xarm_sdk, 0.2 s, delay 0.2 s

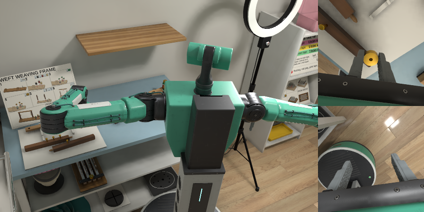R 336 -372 6, 0 0 -100, -16 -99 0, 76. L 266 582 98, 0 0 -100, 89 -45 0, 26. Base. Camera -1032 308 1151, 81 -9 -58, -7 -100 5
right.set_servo_cartesian([335.8, -371.9, 6.5, 179.9, -0.2, -9.4])
right.set_gripper_position(587)
left.set_servo_cartesian([266.4, 581.7, 97.7, 179.9, -0.3, 63.0])
left.set_gripper_position(201)
base.move(0.0, 0.0, 0.0)

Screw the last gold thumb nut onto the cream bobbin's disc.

right.set_servo_cartesian([335.9, -371.8, 6.7, 180.0, -0.2, -9.4])
left.set_servo_cartesian([334.1, 486.4, 112.9, 179.6, 0.1, 64.0])
left.set_gripper_position(6)
base.move(0.0, -0.1, 0.0)
